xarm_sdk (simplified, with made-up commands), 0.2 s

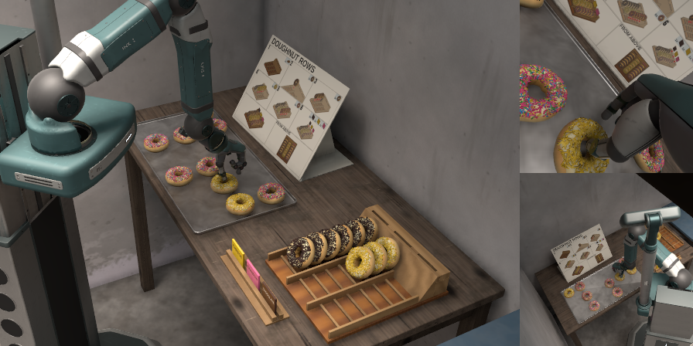R 295 404 824, 0 0 -100, 53 85 0, 21, tips 15 22 124, 15 72 126, 6 44 74. Base. Camera 836 -1047 1903, -25 78 -57, 95 31 1
arm.set_servo_cartesian([294.6, 403.6, 824.0, -179.9, 0.1, 148.1])
arm.set_gripper_position(184)
arm.move_thumb(14.7, 22.0, 124.2)
arm.move_index(15.1, 71.8, 125.6)
arm.move_middle(6.1, 43.8, 74.3)
base.move(0.0, 0.0, 0.0)

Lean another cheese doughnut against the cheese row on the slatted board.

arm.set_servo_cartesian([293.8, 403.5, 806.8, -180.1, 0.3, 147.9])
arm.set_gripper_position(179)
arm.move_thumb(14.8, 21.2, 124.3)
arm.move_index(14.9, 70.8, 125.6)
arm.move_middle(6.0, 43.5, 74.1)
